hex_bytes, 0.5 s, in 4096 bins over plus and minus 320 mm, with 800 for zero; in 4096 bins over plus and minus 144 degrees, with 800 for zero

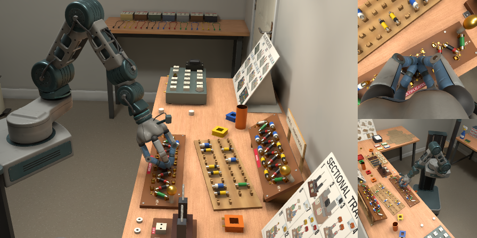R -31 745 1199, 47 84 -29, -88 39 -29, 4, tips 0 -11 157, 12 0 157, 0 12 156, -13 0 156. Base. Camera 794, 1 44 90, 100 -1 0

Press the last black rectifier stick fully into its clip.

8157F27D78027FE802FFF800800800800800800800800800800800800800800800
